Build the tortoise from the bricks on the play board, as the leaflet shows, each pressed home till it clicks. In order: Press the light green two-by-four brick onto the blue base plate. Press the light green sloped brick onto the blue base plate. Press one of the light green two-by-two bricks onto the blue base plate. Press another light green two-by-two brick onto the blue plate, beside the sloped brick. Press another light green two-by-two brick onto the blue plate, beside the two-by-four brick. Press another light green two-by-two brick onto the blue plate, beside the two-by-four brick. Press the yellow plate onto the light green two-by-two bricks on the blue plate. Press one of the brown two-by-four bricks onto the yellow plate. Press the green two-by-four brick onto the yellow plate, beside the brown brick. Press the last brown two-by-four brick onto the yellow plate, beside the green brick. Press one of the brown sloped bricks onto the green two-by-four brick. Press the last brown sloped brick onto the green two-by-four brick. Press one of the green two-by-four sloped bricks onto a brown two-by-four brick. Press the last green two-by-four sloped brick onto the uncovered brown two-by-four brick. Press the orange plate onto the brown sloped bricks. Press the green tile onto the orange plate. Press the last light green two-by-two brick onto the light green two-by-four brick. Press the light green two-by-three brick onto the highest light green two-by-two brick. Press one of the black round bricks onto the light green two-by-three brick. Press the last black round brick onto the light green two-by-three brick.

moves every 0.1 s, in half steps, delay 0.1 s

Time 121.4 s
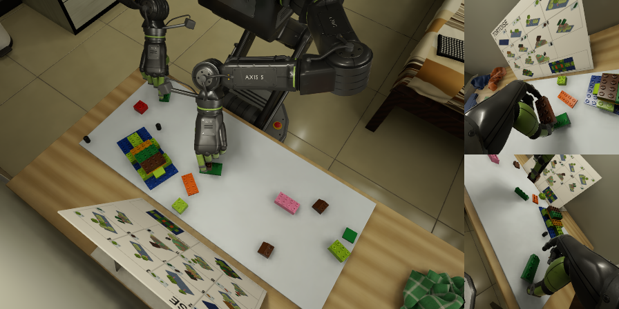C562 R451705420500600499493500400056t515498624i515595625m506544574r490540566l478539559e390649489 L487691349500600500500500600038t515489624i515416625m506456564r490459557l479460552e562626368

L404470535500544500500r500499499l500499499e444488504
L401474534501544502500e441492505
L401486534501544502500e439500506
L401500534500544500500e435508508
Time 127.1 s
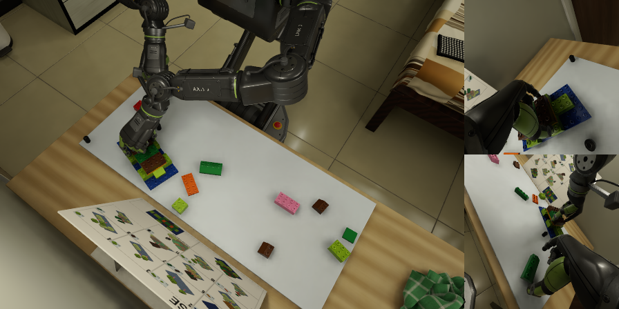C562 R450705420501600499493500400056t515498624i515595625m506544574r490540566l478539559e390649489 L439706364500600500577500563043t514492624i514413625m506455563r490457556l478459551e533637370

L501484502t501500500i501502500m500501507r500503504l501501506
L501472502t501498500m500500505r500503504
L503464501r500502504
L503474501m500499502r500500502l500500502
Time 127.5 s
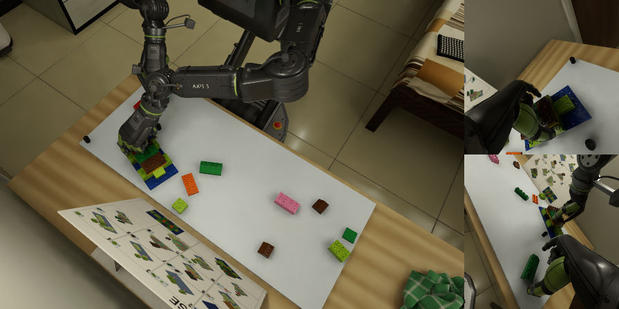C562 R451705420501600499493499400056t515498624i515595625m506544574r490540566l478539559e390649489 L439702364500600500577500563051t515498624i515409625m506457572r490460562l479460557e533635370

Lr500500502
hold
L501498502r500500502
Lr500499501
hold
L509496496t500488500i500512500
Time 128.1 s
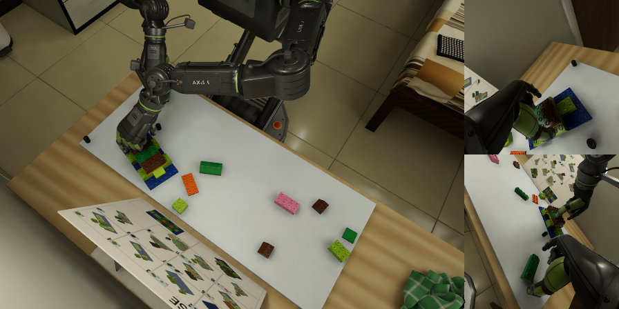C562 R451705420501600499493499400056t515498624i515595625m506544574r490540566l478539559e390649489 L439699364500600500577500563050t515498624i515409625m506456574r490460566l479460559e534633370

L520492486t500490501i500510501m500500499
L538490472501498502500t500496500i500504500m500501500
L557492456501494502500t500497500i500503500e552490489
L572494445500492500500m500500501
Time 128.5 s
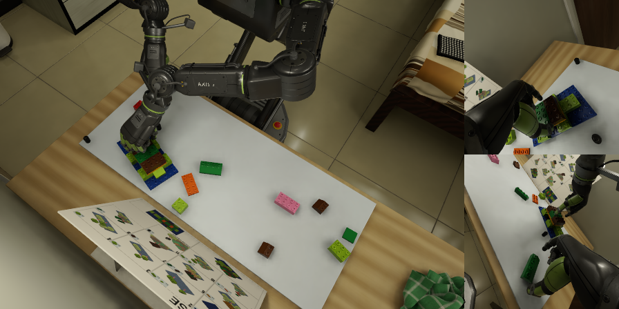C562 R450705420501600499493499400056t515498624i515595625m506544574r490540566l478539559e390649489 L443698361500600500577500564037t515489625i515418626m506456574r491460566l479460559e538633369

L584494437500490500500
L590496432500490500500t500495500i500507500
L591498430500490500500t501482497i502519497m500500497r500500498l500500498
L589500430500490500500t500495499i500505499m500500499r499500500l500501500e572500502
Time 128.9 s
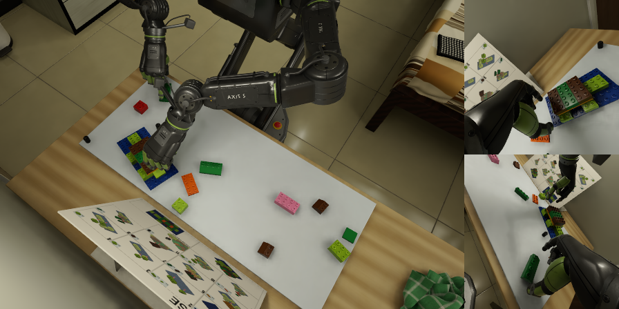C562 R451705420501600499493499400056t515498624i515595625m506544574r490540566l478539559e390649490 L460697347499600500572500569033t515487625i515421625m506456574r491460566l479460559e554632367

R501498502 L590500432500490500500t500503500i500494500m500500501e569500506
L590500432499490498500m500500502l500500501e563502508
L589502430499490498500r500500501
L587502431500490500500
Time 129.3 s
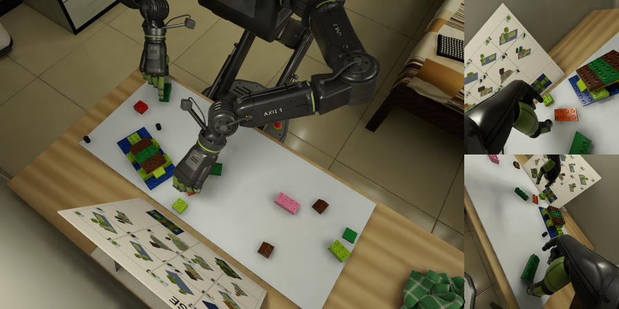C562 R451705420500600499493499400056t515498624i515595625m506544574r490540566l478539559e390649490 L480698332500600500567500574029t515483624i515423625m506456574r490460566l478461559e570633368

L588502433500490500500
L590504432500490500500
L588506433500490500500e536504512
L587506431500490500500
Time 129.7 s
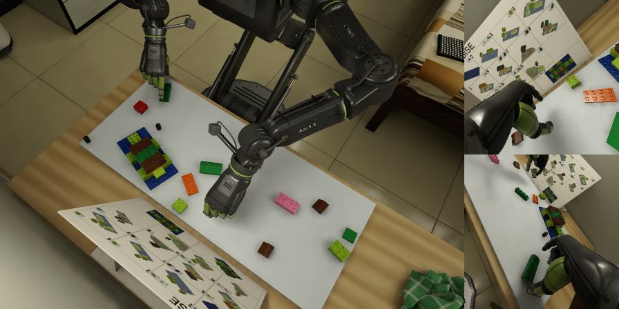C562 R451705420500600499493499400056t515498624i515595625m506544574r490540566l478539559e390649490 L499699316500600500561500579032t515486624i515421625m506456574r490460566l478461559e582636371

L587506431500490500500
L584512437500490500500
L573512444500492500500
L555512457500494500500
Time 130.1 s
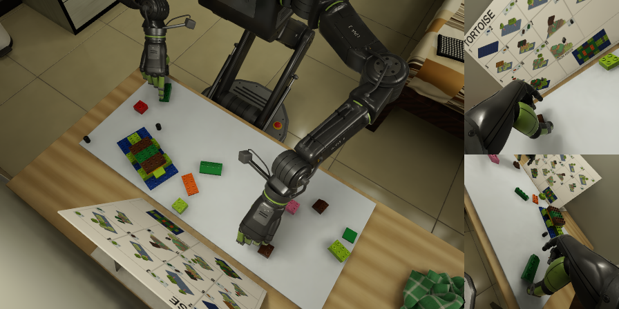C562 R451705420500600499493499400056t515498624i515595625m506544574r490540566l478539559e390649490 L519702301500600500555500584032t515486624i515421625m506456574r490460566l478461559e587638373

L536512473497496499500
L517508485497498499500
L509506496
hold
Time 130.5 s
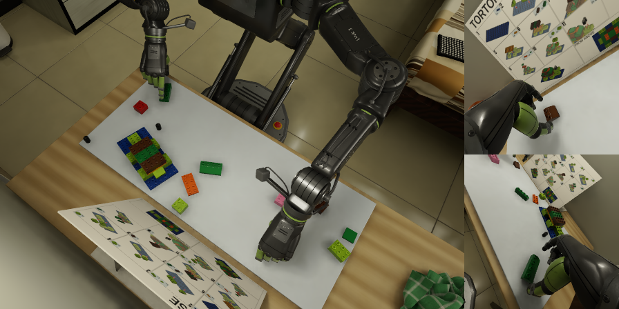C562 R451705420500600500493500400056t515498624i515595625m506544574r490540566l478539559e390649490 L527704294500600500552500585032t515486624i515421625m506456574r490460566l478461559e587641373

hold
hold
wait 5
L497496503
hold
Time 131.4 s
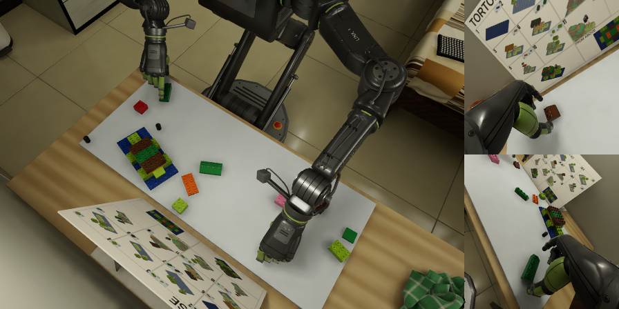C562 R451705420500600499493500400056t515498624i515595625m506544574r490540566l478539559e390649490 L528705293500600500552500585032t515486624i515421625m506456574r490460566l478461559e587641373

hold
hold
L497516503t500494500i500505500e490500498
L496534502500498500500
L498532501
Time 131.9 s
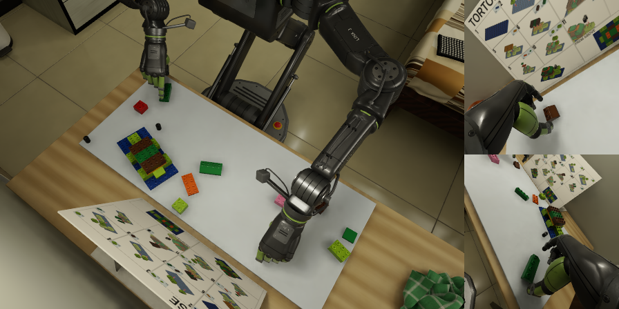C562 R451705420500600499493499400056t515498624i515595625m506544574r490540566l478539559e390648490 L527707294500600500552500585031t515485624i515422625m506456574r490460566l478461559e587641372

L501522502t500496500i500504500
L499508503t500496500i500504500
L499500503i500504500
Lt500496500i500504500
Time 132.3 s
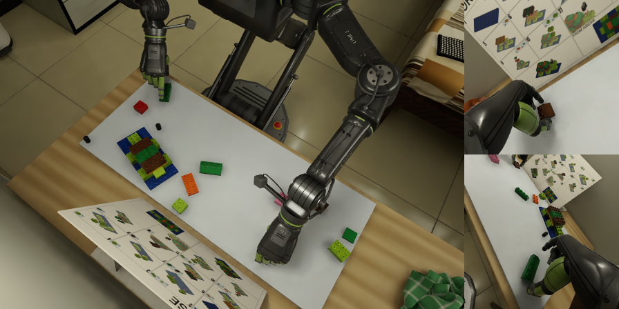C562 R451705420500600500493500400056t515498624i515595625m506544574r490540566l478539559e390648490 L527712293500600500551500586022t515479624i515427625m506456574r490460566l478461559e585643372

Lt500496500i500504500
Lt500496500i500504500
Lt500501500i500502500
Lt500496499i500504499m500500499r500500499
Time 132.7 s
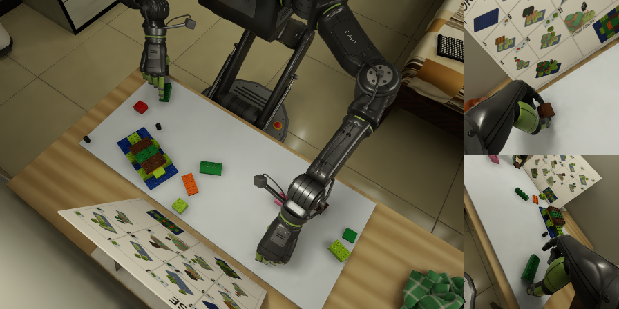C562 R451705420500600499493500400056t515498624i515595625m506544574r490540566l478539559e390648490 L527712293500600500551500586017t515476624i515431625m506456574r490460566l478461559e585643372

Lt500490498i501509498m500500497r500500497l501500498
L499494503t501485496i502513496
L494482507500498500500m500500497r500500497l501499497
L484468514500494500500t501486497i501514497m500500497r500500497
L466460527500486500500m500500497l501500498
L446458540500476500500m500500497r500500497l500500498
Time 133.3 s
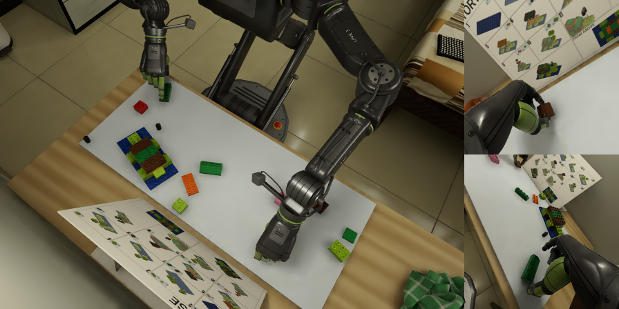C562 R451705420500600500493500400056t515498624i515595625m506544574r490540566l478539559e390648490 L526709294500600500550500587015t515474624i516432625m507456571r490460562l479460556e586641372

L429460550499468498500i502514496m500500497l500500498
L418464557499464498500e459472488
L414470562500464500500t501486496m500500497r500499497l500499498e445470486
L412474562500464500500
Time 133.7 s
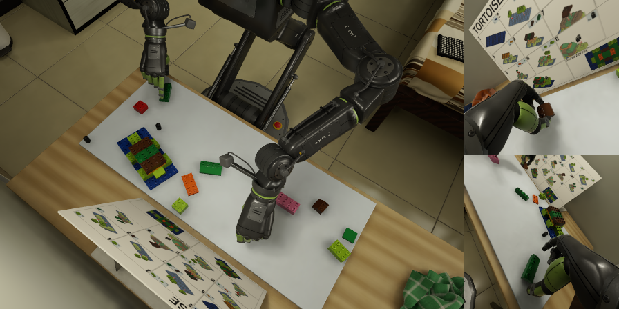C562 R451705420500600500493500400056t515498624i515595625m506544574r490540566l478539559e390649490 L511702305500600500530500595015t515474624i515433625m507456567r490460560l479460554e581636370

L412478562500464500500m500500497l500499498
L411480565500464500500
L411484565500464500500m500499498r500499499l500499498
L413486564500464500500e396484499
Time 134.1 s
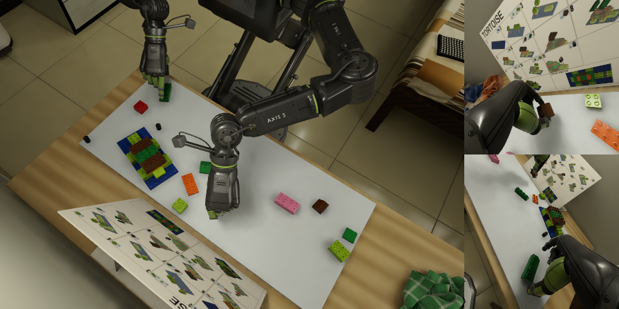C562 R451705420500600500493500400056t515498624i515595625m506544574r490540566l478539559e390649489 L492697318500600500503500600015t515474624i515433625m507456564r490459557l478459552e565632367

L413488564500464500500
L412488562500464500500r500499499
L411492565501464502500
L413494564500466500500e385506533
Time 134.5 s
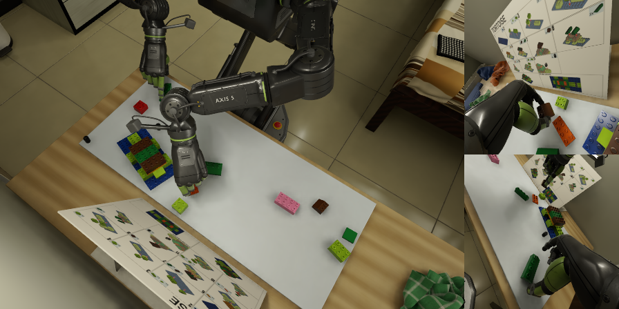C562 R451705420500600499493499400056t515498624i515595625m506544574r490540566l478539559e390649489 L473695332500600500476500597015t515474624i515433625m507455563r490458556l478458551e542630369

L412496562500466500500e380510544
L414498562500466500500e385516555
L421502558500468500500
L431506551500472500500
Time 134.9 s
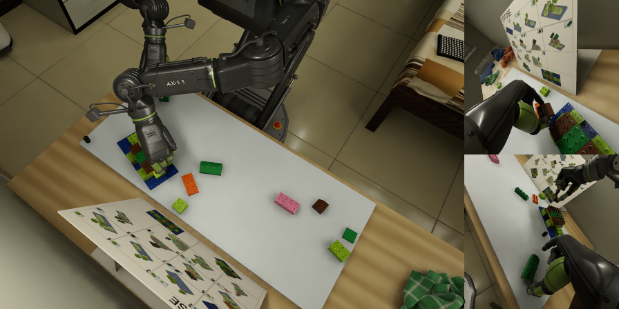C562 R451705420500600499493500400056t515498624i515595625m506544574r490540566l478539559e390649489 L453694345500600500451500587015t515474624i515433625m507455563r490458556l478458550e516632378

L453510537500480500500e434538552
L472510521500488500500e458536537
L490508507e478524519
L499504503e494516505
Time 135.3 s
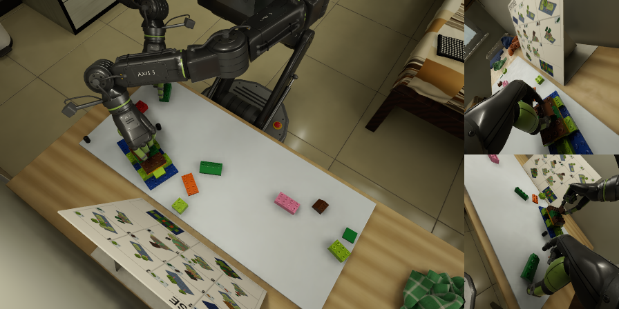C562 R450705420501600499493499400056t515498624i515595625m506544574r490540566l478539559e390649489 L441697354501600500438500578015t515474624i515433625m507455563r490458556l478458550e501639389

L503502501499500503500
hold
L502496499
hold
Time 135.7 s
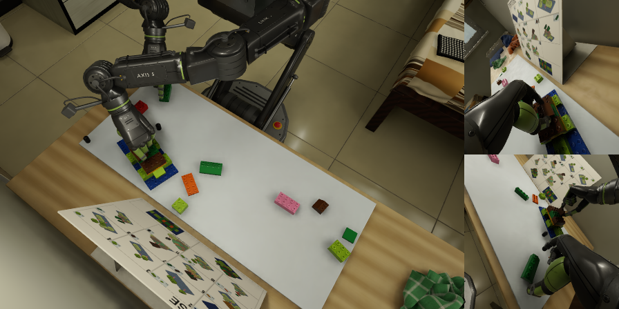C562 R451705420501600499493499400056t515498624i515595625m506544574r490540566l478539559e390649489 L441697354500600500438500578015t515474624i515433625m507455563r490458556l478458550e500641389

hold
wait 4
L506498499
hold
hold
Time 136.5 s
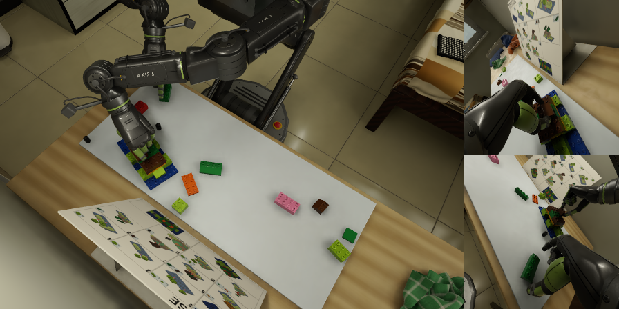C562 R450705420501600499493499400056t515498624i515595625m506544574r490540566l478539559e390649489 L441697354500600500438500578015t515474624i515433625m507455563r490458556l478458550e501641389

hold
L505504502500498500500
L505508502
L504508500500498500500
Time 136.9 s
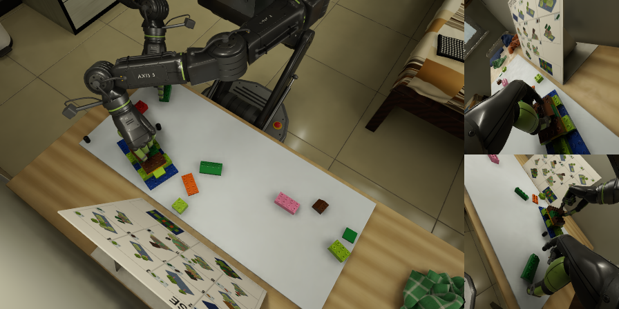C562 R450705420501600499493499400056t515498624i515595625m506544574r490540566l478539559e390649489 L441698354500600500437500578015t515474624i515433625m507455563r490458556l478458550e501641389

L504506500
L503504501
hold
hold
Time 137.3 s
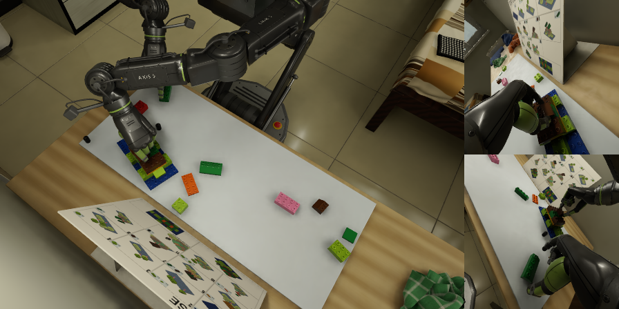C562 R451705420501600499493499400056t515498624i515595625m506544574r490540566l478539559e390649489 L441699354500600500436500577015t515474624i515433625m507455563r490458556l478458550e501642389

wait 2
L499502503
L498500505
L498500505
hold
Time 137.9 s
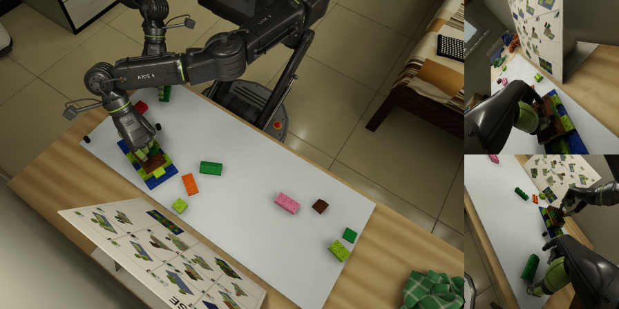C562 R451705420501600499493499400056t515498624i515595625m506544574r490540566l478539559e390649489 L441699354500600500436500577015t515474624i515432625m507455563r490458556l478458550e500642390

L503500501
hold
L504498500
hold
hold
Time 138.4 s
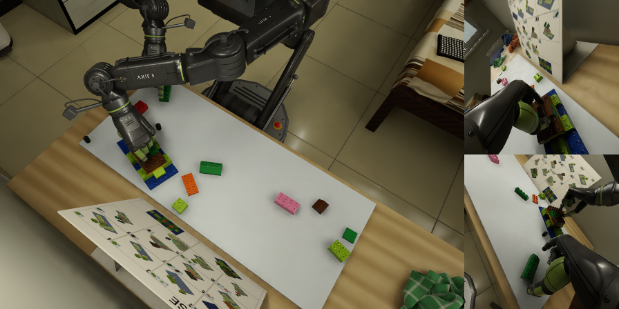C562 R450705420501600499493499400056t515498624i515595625m506544574r490540566l478539559e390649489 L441699354500600500437500577015t515474624i515432625m507455563r490458556l478458550e500642390

Lt502478493i504523492m500500501r499500501l501501501
L503500501t503466487i506533486
L503504501t503465486i506534485r500499500l500500501
L503508501
L503510501m500500499r500499499
L501514502
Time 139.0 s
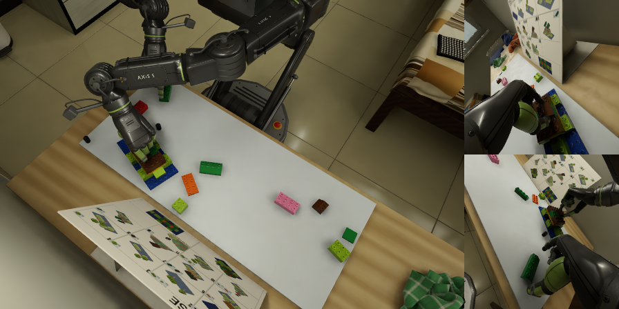C562 R451705420501600499493499400056t515498624i515595625m506544574r490540566l478539559e390649489 L441699354500600500436500577014t515473624i515433625m507455564r490457556l478458551e500643390

L501518502
L501518502
L502520504
L502524504
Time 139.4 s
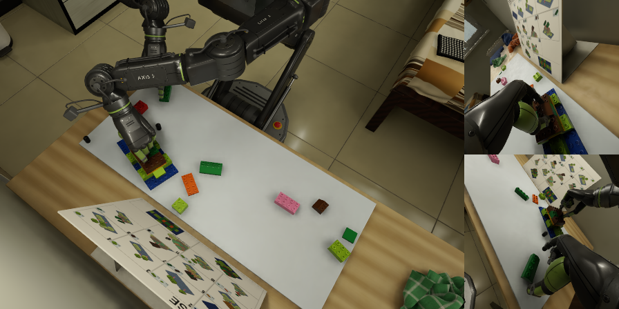C562 R451705421500600499493499400056t515498624i515595625m506544574r490540566l478539559e390649489 L441700354500600499436500577014t514472624i515433625m507455563r490457556l478458551e499643390

hold
hold
L503510501t502482495i502518495
L503498501t500501500i500501500
L503496501t500502500i500498500
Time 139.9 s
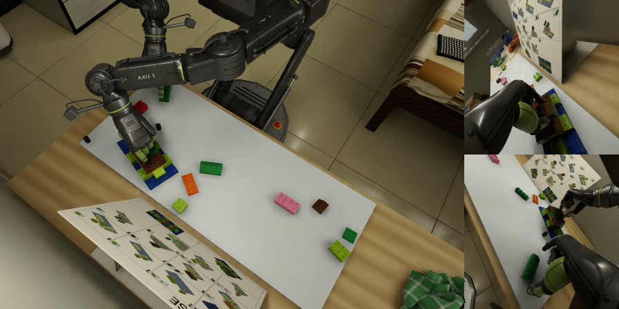C562 R451705421500600499493499400056t515498624i515595625m506544574r490540566l478539559e390649489 L441700354500600499436500577014t514472624i515433625m507455563r490457556l478458551e499643390

Lt500504500i501496500
L503492503t500511500i500490500m500501503r500501502l500500501
L504484500t501514500i500487500m500501506r500500504l501503503
L512476497500502500500t501509500i500493500m500500507r500501505l500501503
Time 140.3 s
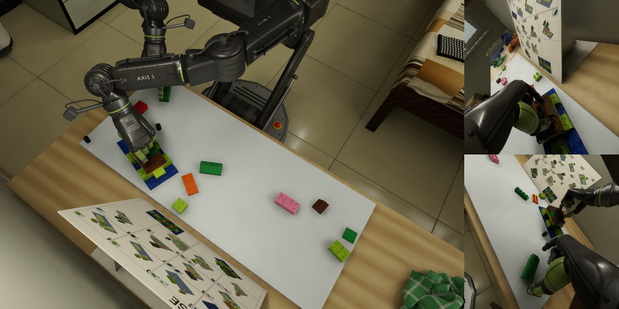C562 R450705420501600499493499400056t515498624i515595625m506544574r490540566l478539559e390649489 L441700355500600500436500577021t514477624i516428625m507456563r490457556l478458551e500643390

L524470495500506500500i500498500m500500506r500503505l501502505
L550470488500516500500t500499500m500500506r500503504l501501504e562470447
L575472481500524500500r500502503l501501504
L595480476500530500500r500500502
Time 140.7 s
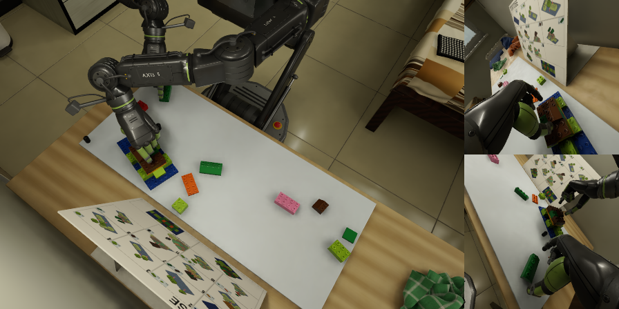C562 R450705420501600499493499400056t515498624i515595625m506544574r490540566l478539559e390649489 L446694353500600500441500581033t515486624i515420625m507456571r490460563l478461557e507639383

L604486477500532500500r500500502l500500502
L605492478502534499500
L605496478502536499500e627486466
L606498478500534500500r500500501e635488478
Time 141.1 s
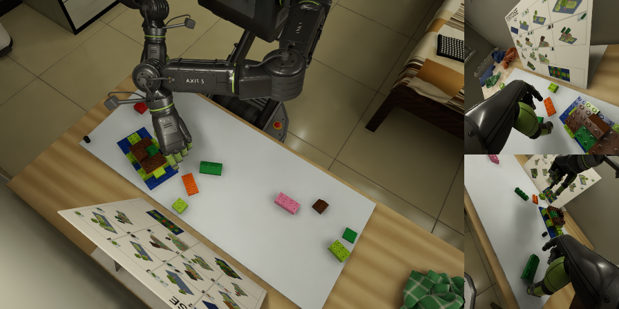C562 R451705420501600499493499400056t515498624i515595625m506544574r490540566l478539559e390649490 L467691348500600500462500592032t515486624i515421625m507456574r490460565l479461559e535635370

L606500478500534500500e632494490
L606504478502534499500
L606504476502534499500
L606506476500534500500
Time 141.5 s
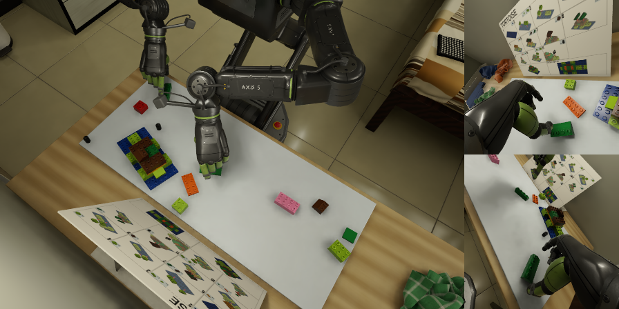C562 R451705420501600499493499400056t515498624i515595625m506544574r490540566l478539559e390649490 L490692342500600500488500599032t515486624i515421625m507456574r490460566l478461560e564633367

L606508476500534500500
L606510476500534500500
L604510477500534500500
L604510477500534500500
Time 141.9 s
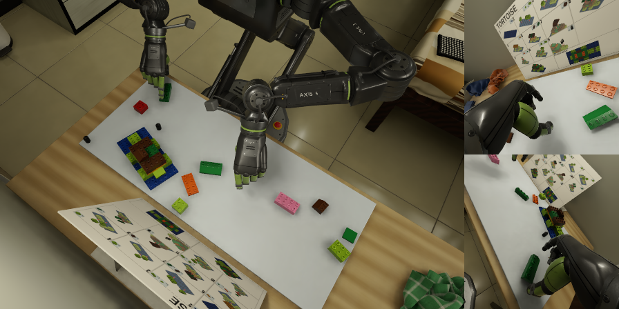C562 R451705420501600499493499400056t515498624i515595625m506544574r490540566l478539559e390649490 L513694337500600500514500599032t515486624i515421625m507456574r490460566l478461560e593637375

L604510477499534498500
L604512477499534498500
L603514479500536500500
L603516479500536500500
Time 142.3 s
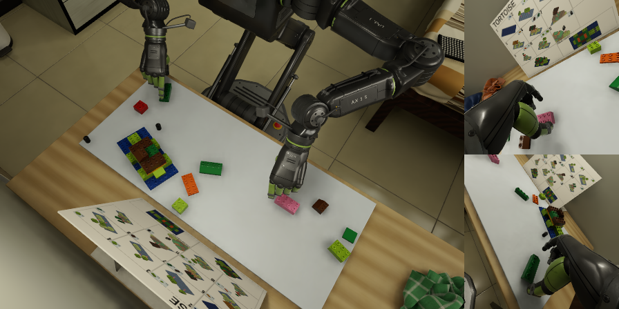C562 R451705420500600499493499400056t515498624i515595625m506544574r490540566l478539559e390649490 L536697331500600500539500592032t515486624i515421625m507456574r490460566l478461560e613641390

L600518478500534500500
L592520480500532500500
L580520483500530500500e514508526
L556518488499522498500e507508515
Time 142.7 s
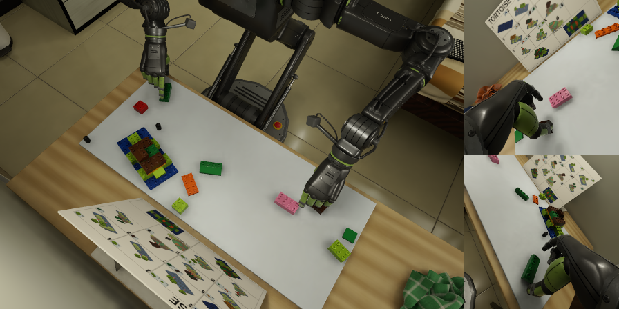C562 R451705420500600499493499400056t515498624i515595625m506544574r490540566l478539559e390649490 L556700326499600500558500582032t515486624i515421625m507456574r490460566l478461560e623643402

L532512494499514498500e501504506
L514508498e501502502
L504504500
hold
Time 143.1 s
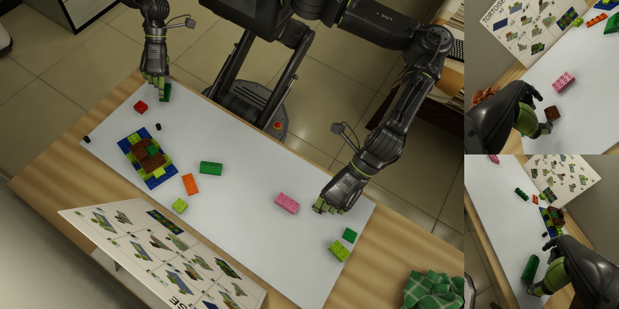C562 R451704420500600499493499400056t515498624i515595625m506544574r490540566l478539559e390649490 L567705324500600500569500573032t515486624i515421625m507456574r490460566l478461560e624644403

L499498503
hold
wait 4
L496496502
L495496503
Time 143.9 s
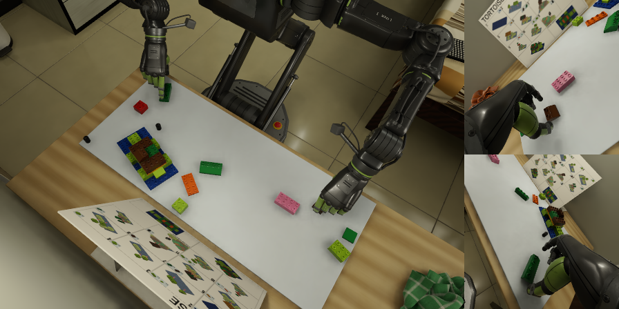C562 R451705420500600499493499400056t515498624i515595625m506544574r490540566l478539559e390649490 L567705324500600500569500573032t515486624i515421625m507456574r490460566l478461560e624644403

hold
hold
hold
L498518501t500495500i500505500
L498536501
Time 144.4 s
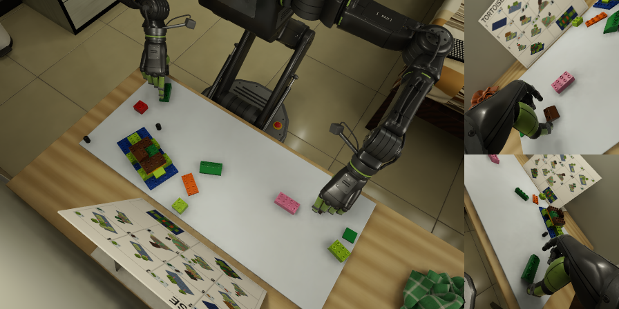C562 R451705420500600499493499400056t515498624i515595625m506544574r490540566l478539559e390649490 L567705324500600500569500573032t515486624i515421625m507456574r490460566l478461560e624644403

L499534503i500505500
L499522503t500496500i500505500
L499510503i500505500
Lt500497500i500504500
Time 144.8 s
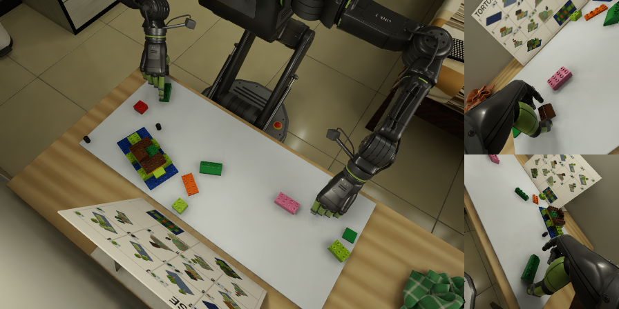C562 R451705420500600499493500400056t515498624i515595625m506544574r490540566l478539559e390649490 L566711324500600500569500573025t515481624i515426625m507456574r490460566l478461560e623644402

Lt500497500i500505500
Lt500497500i500504500
Lt500497500i500505500
Lt500496500i500505500
